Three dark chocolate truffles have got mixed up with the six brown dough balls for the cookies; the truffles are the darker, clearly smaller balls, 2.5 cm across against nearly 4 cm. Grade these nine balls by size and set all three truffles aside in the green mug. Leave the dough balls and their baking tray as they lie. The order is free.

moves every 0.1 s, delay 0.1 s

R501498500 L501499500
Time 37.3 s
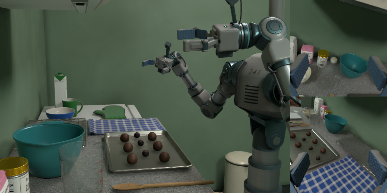C512 R510549650449509415416474548096e588604691 L522508466400506498496479598096e598572432

R502495500 L502496500
R502489500e497492498 L503488500e505488498
R502480500e497485497 L503479500e508479498
R502474500e497479498 L503474499e507474498
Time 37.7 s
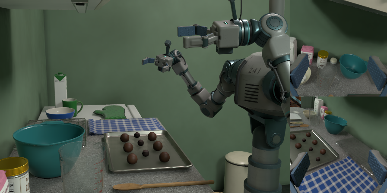C512 R510546650449509415416474548096e588603691 L522504466400506498496479598096e599570431

R502474500e497478500 L501475499e505474499
R501476499e498478500 L500476500e504475499
R500481499e500481498 L500481500e504480500
R500488500e501487496 L501488499e505488501
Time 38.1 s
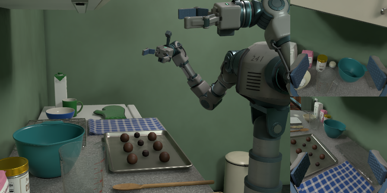C512 R510535650449509415416474548096e586593691 L522494466400506498496479598096e601558431

R501495500 Le504496500
L501499500
hold
hold
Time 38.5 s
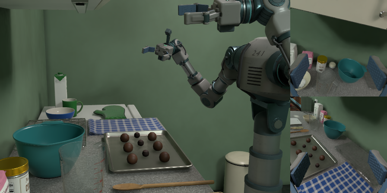C512 R510534650449509415416474548096e587590690 L522492466400507498496479598096e603555431

hold
B499499501
B497494506
B494487513
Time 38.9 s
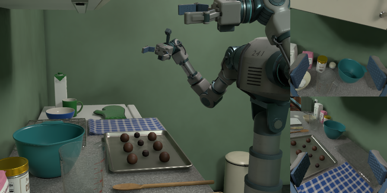C512 R510534650449509414416474547096e587590690 L523492465400507497496479598096e603555431

B490479520
B486472526
B483465533
B481459539
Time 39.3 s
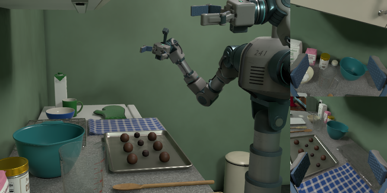C512 R508533652455510411413473541096e583590697 L533493469401507491490479597096e613554439

B478454545
B476449550
B474445553
B473441556
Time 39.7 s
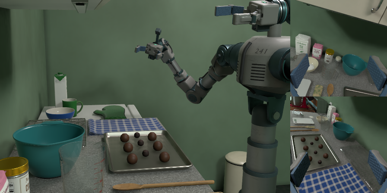C512 R503534660468509406408474529096e571590712 L554492481403506477476479595096e636554461

B472439559
B472437560
B471436561
B471436562
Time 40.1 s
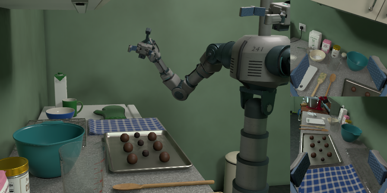C512 R495534667486509401404474511096e553590730 L577492500409506460459479589096e661554495

B472438560
B473440558
B473442556
B475446551
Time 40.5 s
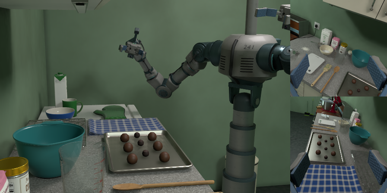C512 R485534672504509400404474494096e530590745 L596492524418506444444479580096e681555534

B477450547
B479456543
B482462537
B485469531
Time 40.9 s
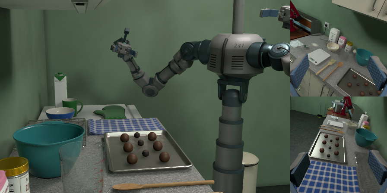C512 R477534676518509402405474481096e511590754 L608492545426506433433480571096e691555567

B488475524
B491482517
B495490510
hold
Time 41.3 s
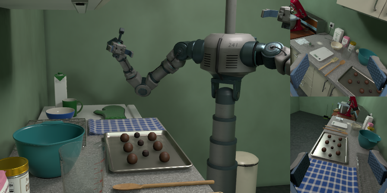C512 R473534676524509403407474474096e500590758 L612492554431506428428479567096e695555585

hold
hold
hold
hold
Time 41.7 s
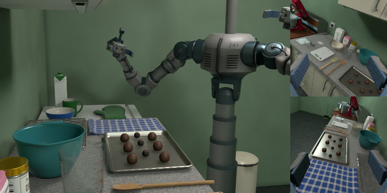C512 R474534675524509403407473474096e500590758 L614492553431507428428479566096e695555586

hold
hold
hold
hold
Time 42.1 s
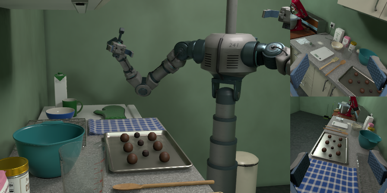C512 R474534676524509403407474474096e500590758 L613492554431506428428479566096e695554586

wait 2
R501499499
R500501496501500498500
R500503492502500496500e497501494
R500504487502500494500e496502490
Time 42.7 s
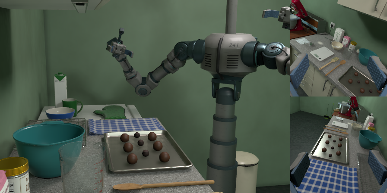C512 R473534675525509404407475474096e500590758 L613492554431506428428479566096e695555586

R501506482503500493500e496502488
R501508478504500492500e495501486
R502509474505499491500e493501484
R503511469506499489500e492501482
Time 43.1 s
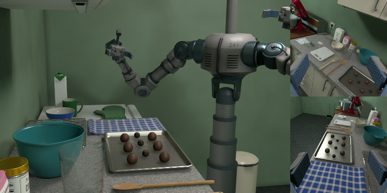C512 R473537667526512404405486472096e498591753 L613492554431507428428479566096e695554586

R505513465508500489500e492501480
R507514462509501488500e492500477
R510514459509501488500e491499475
R513515456510500488500e490498473
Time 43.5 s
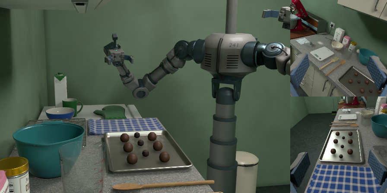C512 R475543651530518406405506471096e494591744 L613492554431507428428479566096e695554586

R516516454512501489500e490496471
R520517452513502490500
R523518452513502491500
R525518453513503492500
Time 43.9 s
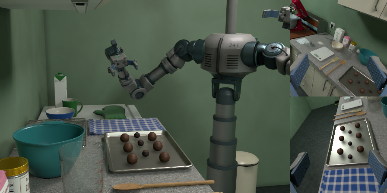C512 R482551630534528410407527474096e490589731 L613492554431507428428479566096e695554586

R527519454514504494500e491488468
R528519456514505496500e490484470
R528520459514506497500e491483470
R528521463513507499500e492482469
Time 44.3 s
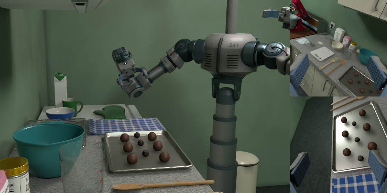C512 R494559609534544417410540485096e486584718 L613492554431507428428479566096e695554586

R526521466512508502500e492481471
R524521470511508504500e493478472
R520521474510509505500e494477474
R515520477508510506500e495476476
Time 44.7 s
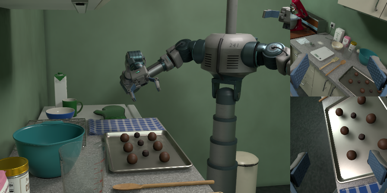C512 R507569593524560423408540502096e483575705 L613492553431507428428479566096e695554586

R511520480506510507500e496477477
R506518484505510508500e496475479
R502517487504509509500e497475481
R498515490502509509500e497474484
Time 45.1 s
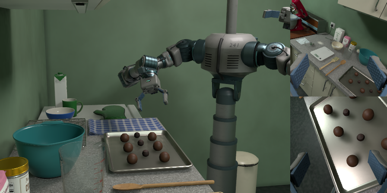C512 R512579583507569428406529520096e481565695 L613492553431507428428479566096e695554586

R494513492500509509500e498476486
R491510494500508510500e499478487
R489508495499507509500e500479488
R488506496499506508500e500480490
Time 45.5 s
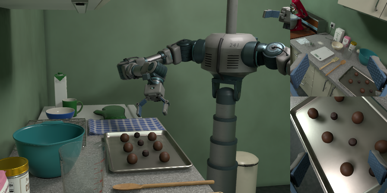C512 R510585578487570430407515532096e480554689 L613492553431506428428479566096e695554586

R487504498498505508500e500482492
R487503499498505507500e500485494
R488502500498504506500e501488494
R489500500498503505500e501487494
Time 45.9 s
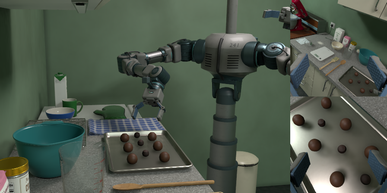C512 R505588576473566429408506540096e479547686 L613492553431506428428479566096e695554586

R491499501499503504500e501490495
R494499501499502503500e501495497
R496499501e501498498
Re501498498
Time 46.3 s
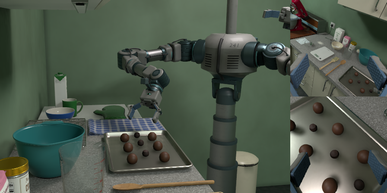C512 R501589576466562429410501543096e479542684 L613492553431507428428479566096e695554586

hold
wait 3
R500498502
R500497503
hold
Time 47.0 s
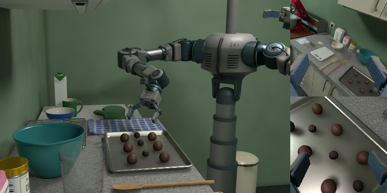C512 R501589575466562429410500543096e479542684 L613492553431506428428479566096e695554586

R499498503
hold
hold
R503506498500500501460
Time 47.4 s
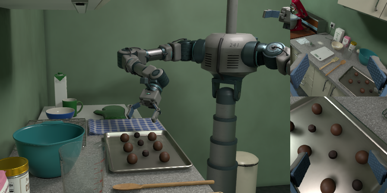C512 R501589576466562429410500543096e479542685 L613492553431506428428479566096e695554586

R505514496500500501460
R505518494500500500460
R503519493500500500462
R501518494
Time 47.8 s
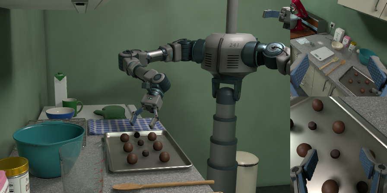C512 R502594574466562429410500543062e481545682 L613492553431507428428479566096e695554586

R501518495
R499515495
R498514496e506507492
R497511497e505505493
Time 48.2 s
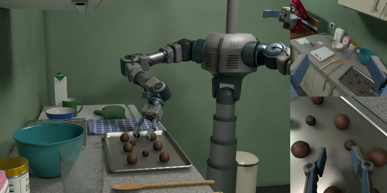C512 R503603570466562429410500543043e484550679 L613492553431507428428479566096e695554586

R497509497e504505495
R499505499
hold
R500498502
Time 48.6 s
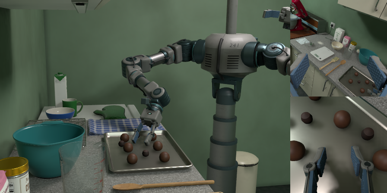C512 R502607568466562429410500543043e485552678 L613492553431507428428479566096e695554586

hold
R500497502
R500490501
R499481501
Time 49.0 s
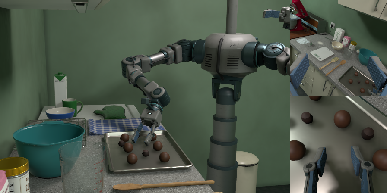C512 R502607569466562429410500543043e485552678 L613492553431506428428479566096e695554586

R494470502500498500500
R485465503500495500500
R471477505499491500500e487482518
R461494506499489500500
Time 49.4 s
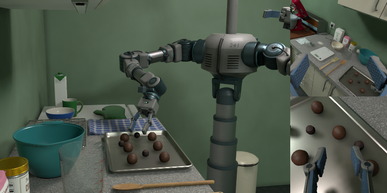C512 R498595569470561427408500538043e482546681 L614492553431506428428479566096e695554586

R466510502500490499500
R478521497500492499500
R490522494
R496518494
